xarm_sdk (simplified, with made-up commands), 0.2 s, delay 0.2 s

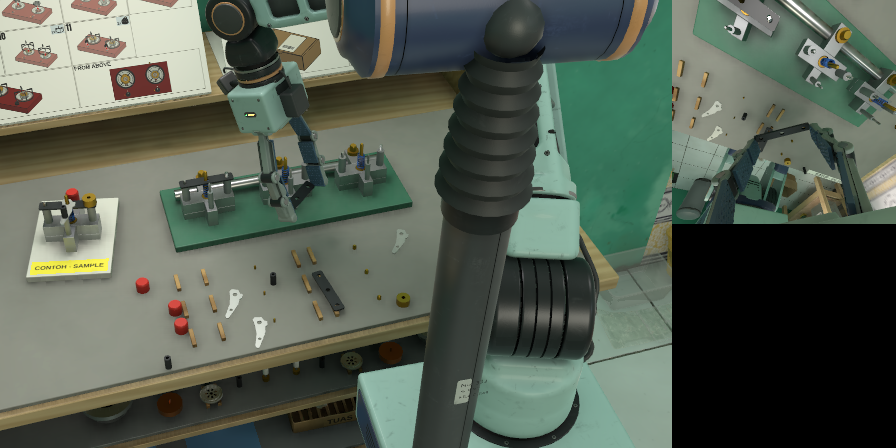R 441 156 123, -23 -24 -94, 75 -66 -1, 81. Camera -565 379 979, 72 -20 -66, -24 -97 2
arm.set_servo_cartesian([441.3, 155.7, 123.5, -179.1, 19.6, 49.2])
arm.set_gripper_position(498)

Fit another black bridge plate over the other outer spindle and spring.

arm.set_servo_cartesian([511.5, 82.7, 136.1, -179.7, 24.3, 23.2])
arm.set_gripper_position(467)
